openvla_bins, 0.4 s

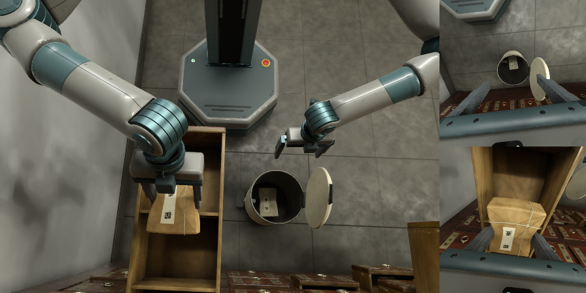R -98 123 654, -2 59 81, 100 5 -1, 85. L 264 26 989, 0 38 92, 100 -2 1, 128. Camera 1671, 0 -28 -96

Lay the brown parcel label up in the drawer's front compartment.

130 97 181 128 128 128 168 128 128 128 128 128 128 255
